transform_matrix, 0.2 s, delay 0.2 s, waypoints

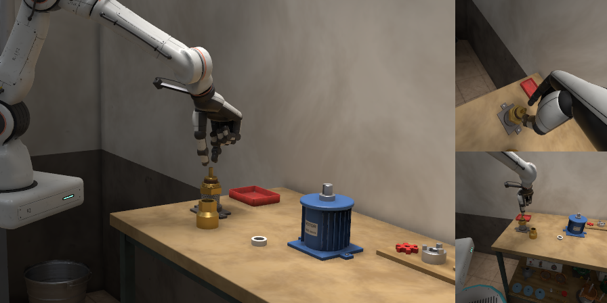R 517 307 160, 0 -1 -100, 5 100 -1, 13, tips 21 41 176, 22 89 178, 9 62 105, -14 57 94, -30 56 84. Base. Camera 1475 -1475 585, -44 87 -20, 89 46 2
matrix: -0.999 0.049 0.001 0.517 0.049 0.999 -0.014 0.307 -0.002 -0.014 -1.000 0.160; gripper: 0.013; thumb: 0.021 0.041 0.176; index: 0.022 0.089 0.178; middle: 0.009 0.062 0.105; ring: -0.014 0.057 0.094; little: -0.030 0.056 0.084
base: 0.000 0.000 0.000

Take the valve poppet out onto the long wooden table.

matrix: -0.998 0.065 0.008 0.514 0.065 0.998 -0.003 0.312 -0.008 -0.002 -1.000 0.144; gripper: 0.012; thumb: 0.021 0.043 0.176; index: 0.022 0.086 0.178; ring: -0.014 0.057 0.093
